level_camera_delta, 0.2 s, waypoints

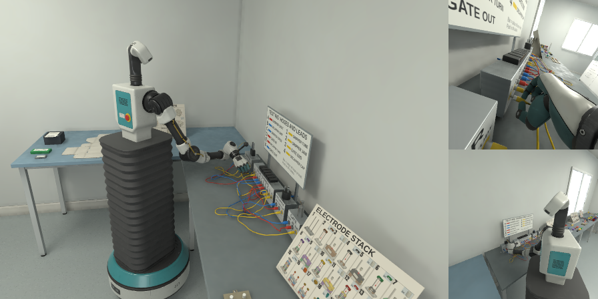R 188 800 1612, 48 84 -24, 16 -35 -92, 1, tips 18 34 106, 19 54 109, 7 45 62, -11 44 55, -22 42 50. Base. Camera 846, 1 37 93, 100 -4 0

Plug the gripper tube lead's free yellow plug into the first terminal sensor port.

R505497501500502499499t500508495i503488491m500500500r501499500l500500500 B500500500
